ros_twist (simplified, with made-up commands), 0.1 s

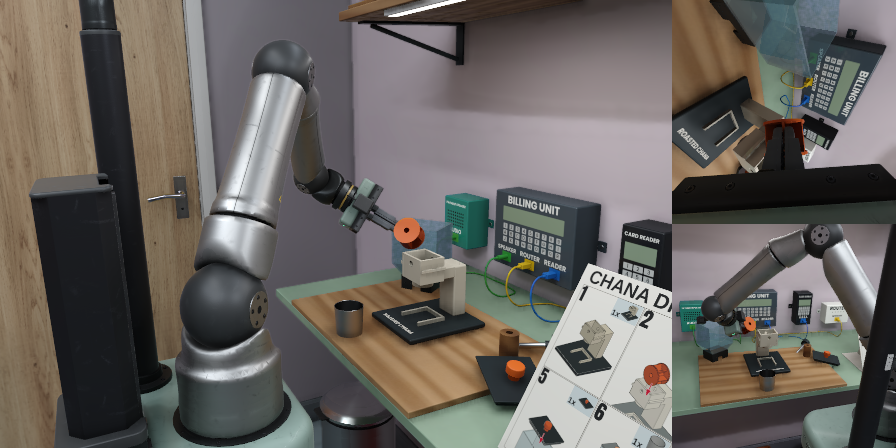R 499 320 198, 72 -46 -52, 61 8 78, 1. Camera -105 -712 505, 39 89 -24, 91 -41 -3

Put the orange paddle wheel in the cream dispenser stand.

twist: {linear: {x: 0.000, y: -0.035, z: 0.046}, angular: {x: 0.52, y: -0.21, z: -0.51}}
gripper: {position: 0.003}
